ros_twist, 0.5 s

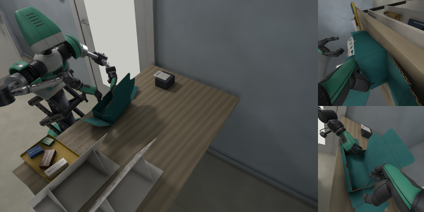R 508 -118 994, -3 -3 -100, 71 71 -4, 54, tips 15 13 124, 21 81 125, 4 81 125, -13 82 121, -27 84 109. L 568 110 875, 90 -6 -43, 7 100 0, 0, tips 16 -43 122, 19 -55 125, 5 -55 125, -12 -49 121, -28 -53 109. Base. Camera 1356 -885 1931, -32 65 -69, 90 43 -1

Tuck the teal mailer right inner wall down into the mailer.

right_twist: {linear: {x: 0.033, y: -0.120, z: 0.020}, angular: {x: 0.16, y: -0.13, z: 0.65}}
right_gripper: {position: 0.052}
right_thumb: {thumb_x: 0.000, thumb_y: 0.002, thumb_z: 0.000}
right_index: {index_x: 0.000, index_y: -0.002, index_z: 0.000}
right_middle: {middle_x: 0.000, middle_y: -0.002, middle_z: 0.000}
right_ring: {ring_x: 0.000, ring_y: -0.002, ring_z: 0.000}
right_little: {little_x: 0.000, little_y: -0.002, little_z: 0.000}
left_twist: {linear: {x: 0.000, y: 0.000, z: 0.000}, angular: {x: 0.00, y: 0.00, z: 0.00}}
left_gripper: {position: 0.000}
left_thumb: {thumb_x: 0.000, thumb_y: 0.000, thumb_z: 0.000}
left_index: {index_x: 0.000, index_y: 0.000, index_z: 0.000}
left_middle: {middle_x: 0.000, middle_y: 0.000, middle_z: 0.000}
left_ring: {ring_x: 0.000, ring_y: 0.000, ring_z: 0.000}
left_little: {little_x: 0.000, little_y: 0.000, little_z: 0.000}
cmd_vel: {linear: {x: 0.000, y: 0.000}, angular: {z: 0.000}}
